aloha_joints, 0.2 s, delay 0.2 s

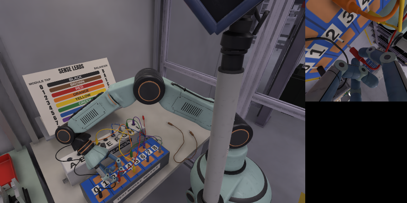R joints -50 50 73 15 96 -156, 202 402 137, -69 -31 -66, -60 -27 75, 20, tips 0 28 101, 13 6 146, -10 5 144. Torso joints 279. Base. Camera -166 573 742, 61 -58 -54, -68 -73 3
[-0.881, 0.877, 1.278, 0.265, 1.674, -2.722, 0.14, 0.000, 0.028, 0.101, 0.013, 0.006, 0.146, -0.010, 0.005, 0.144, 0.279, 0.000, 0.000, 0.000]

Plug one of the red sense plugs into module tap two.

[-0.872, 0.903, 1.241, 0.267, 1.697, -2.729, 0.03, 0.000, 0.028, 0.101, 0.004, 0.005, 0.142, -0.002, 0.005, 0.141, 0.279, 0.000, 0.000, 0.000]
